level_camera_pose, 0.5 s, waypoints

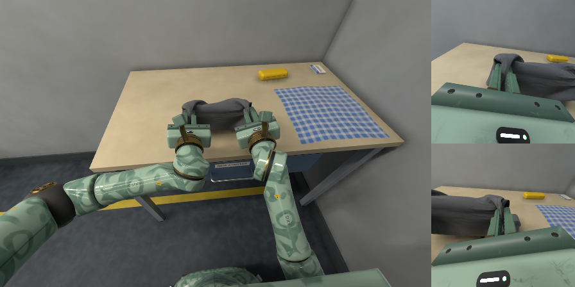R 105 346 398, -9 9 99, 95 -29 12, 7. L -80 341 383, -11 8 99, 99 10 10, 10. Base. Head -6 52. Camera 1267, 0 79 62, 100 0 0
R526586350491509599595471512007 L480585346489508599599510510010 B500500500 E500500

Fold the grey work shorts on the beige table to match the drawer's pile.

R529594337491521597596474514004 L480595333488520597599509510006
